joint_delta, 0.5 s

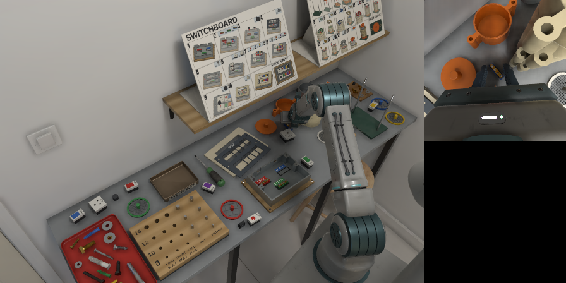R joints 40 59 -4 86 4 0 3, 577 -484 42, 40 -42 -81, -73 -68 -1, 37. Torso joints 552. Base. Camera 13 599 1182, 47 -48 -74, -72 -70 0

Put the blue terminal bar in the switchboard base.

R503517502495499482499500
